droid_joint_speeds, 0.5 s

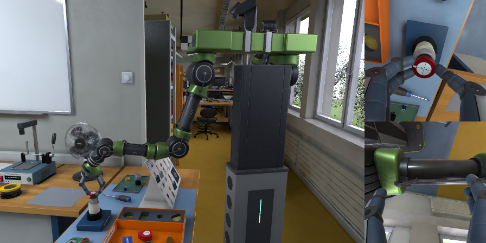R joints 6 80 133 4 108 -3, 236 -244 1626, 0 0 -100, 100 0 0, 126, tips 0 -75 145, 12 74 147, -12 74 147. L joints 94 12 87 11 -60 164, 62 749 1004, 1 0 -100, 17 99 0, 30, tips 0 23 145, 12 -24 146, -12 -24 146. Torso joints 828. Base. Camera -1096 528 1558, 97 -18 -18, -18 -98 1

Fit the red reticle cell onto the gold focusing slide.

[0.00, 0.00, 0.00, 0.00, 0.00, 0.00, 0.00, 0.000, 0.000, 0.000, 0.000, 0.000, 0.000, 0.000, 0.000, 0.000, 0.01, 0.00, -0.01, 0.00, 0.00, -0.01, 0.88, 0.000, 0.003, 0.001, 0.000, 0.000, 0.000, 0.000, 0.000, 0.000, 0.000, 0.000, 0.000, 0.000]
